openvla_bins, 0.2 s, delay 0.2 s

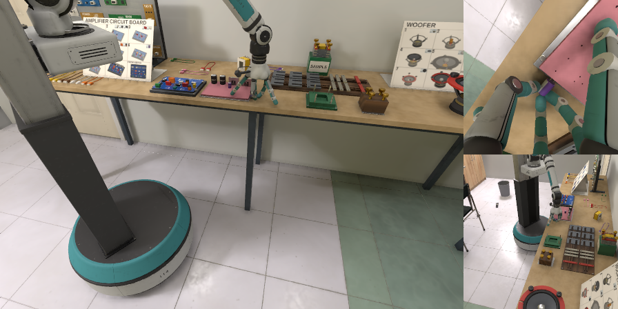R 111 -264 1029, 0 77 63, 44 -57 69, 12, tips 0 -15 146, 104 -34 137, 9 12 146, -7 10 145, -101 -33 139. Base. Camera 1239, -1 -78 -63

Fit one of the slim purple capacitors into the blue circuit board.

128 125 126 128 128 128 0 128 128 128 128 128 128 128 128 128 128 128 128 129 128 129 128 128 128
